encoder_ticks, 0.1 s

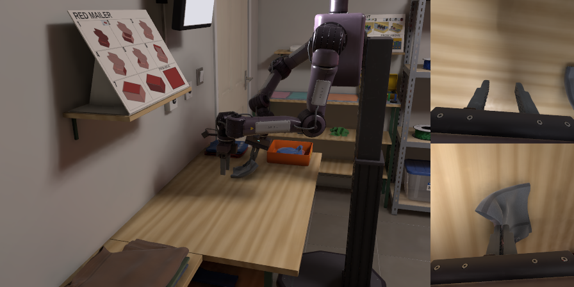R joints 57 11 -105 84 -57 -45 62, 392 16 857, 27 0 -96, 96 6 27, 3. L joints 5 -1 22 90 -69 -92 48, 446 274 902, 5 0 -100, 1 -100 0, 45. Torso joints 905. Base. Camera 2 1700 1512, 30 -90 -32, -95 -31 -2
2693,2174,859,3002,1396,1535,2757,3,2104,2032,2294,3067,1259,1002,2597,45,905,0,0,2048

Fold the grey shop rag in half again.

2706,2181,858,3022,1386,1533,2773,0,2104,2034,2292,3066,1260,1005,2598,45,906,0,0,2048
